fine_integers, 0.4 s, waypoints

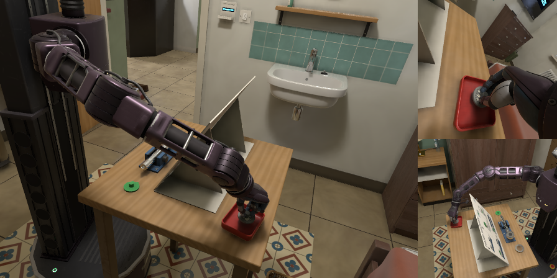R 623 -318 840, 0 0 -100, 81 58 0, 6, tips 13 29 105, 20 46 105, 5 49 105, -9 35 49, -18 34 45. Base. Camera 541 -871 1356, -5 87 -50, 99 11 9
62338,-31841,84002,-14394,-27897,28,626,1264,2903,10453,2017,4635,10500,513,4944,10545,-877,3484,4941,-1848,3373,4506,0,0,0

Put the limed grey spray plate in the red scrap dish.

62318,-32058,82380,-14395,-27919,34,355,1263,2950,10453,2004,4633,10500,514,4943,10544,-886,3486,4931,-1820,3370,4518,2,-2,0
